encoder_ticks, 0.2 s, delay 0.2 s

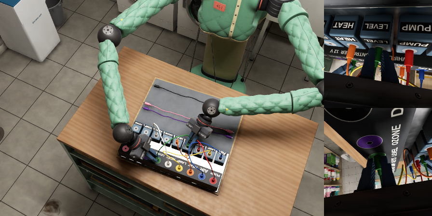R joints 85 30 -94 66 131 -59 -69, 987 -72 88, 1 72 -70, -100 0 -1, 12. L joints 88 38 -102 109 40 -54 70, 858 47 75, 68 -25 -69, 34 94 0, 12. Torso joints 661. Base. Camera 1513 183 1541, -47 -19 -86, -37 93 -1
3017,2389,976,2793,3539,1379,1258,12,3052,2482,889,3284,2504,1430,2848,12,661,0,0,2048

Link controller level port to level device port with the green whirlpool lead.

3024,2392,973,2804,3530,1376,1274,27,3058,2482,890,3288,2521,1422,2841,27,660,0,0,2048
